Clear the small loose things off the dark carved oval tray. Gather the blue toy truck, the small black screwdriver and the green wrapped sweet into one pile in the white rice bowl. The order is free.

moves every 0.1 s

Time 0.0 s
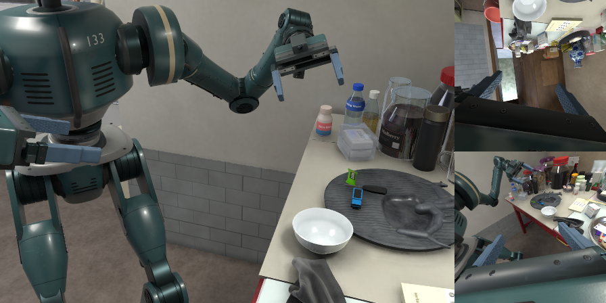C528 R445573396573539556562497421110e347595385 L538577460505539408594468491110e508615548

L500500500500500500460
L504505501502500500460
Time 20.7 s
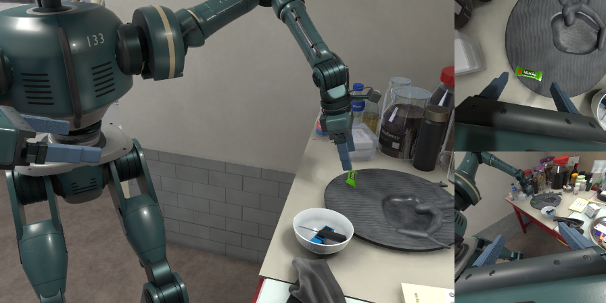C528 R445573396573539556562497421110e347595385 L571632485530595490469500405086e523539545

L506517500
L508523500
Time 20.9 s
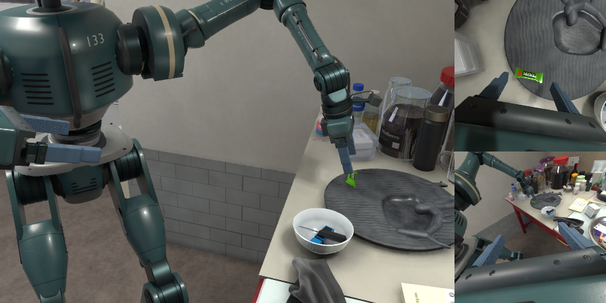C528 R445573396573539556561497421110e347595385 L573635485530595490469500405086e524542544

L508524500
L506520499
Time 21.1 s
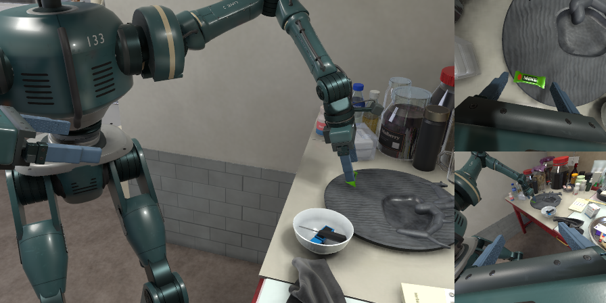C528 R445573396573539556561497421110e347595385 L574641485530595490469500405086e526546544

L504513499
L502506499
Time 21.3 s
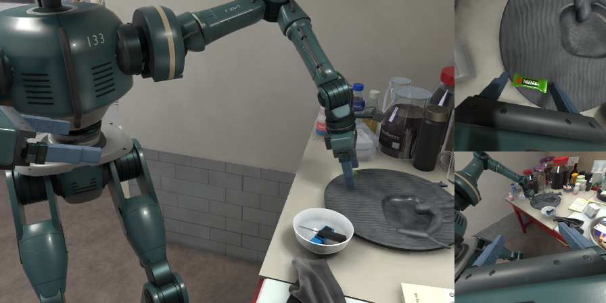C528 R445573396573539556561497421110e347595385 L575644485530595490469500405086e527549543

hold
hold
L500500500500500500481
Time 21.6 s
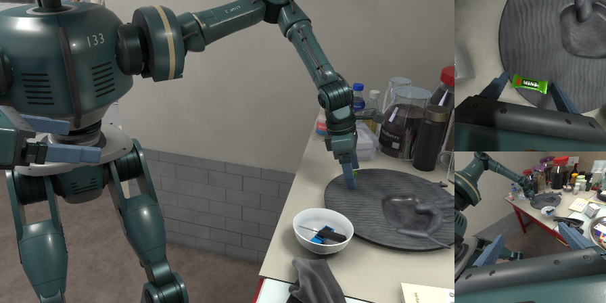C528 R445573396573539556561497421110e347595385 L575644485530595490469500405086e527550543

hold
hold
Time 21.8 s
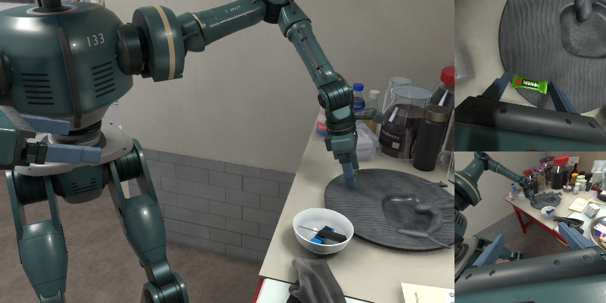C528 R445573396573539556561497421110e347595385 L575644485530595490469500405077e527549543

hold
hold
L500500500500500500496
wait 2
